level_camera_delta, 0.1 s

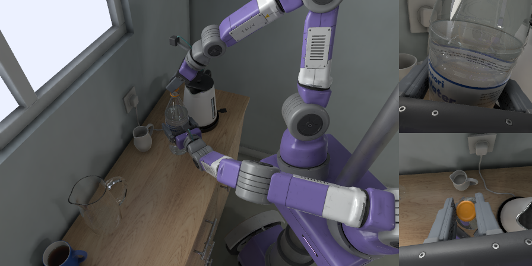R -90 611 772, -59 80 14, 23 0 97, 30. L -92 808 782, -49 11 86, 87 0 50, 90. Camera 951, 0 74 67, 100 0 0

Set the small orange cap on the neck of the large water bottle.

R499505500500500500470 L500500500500500500490
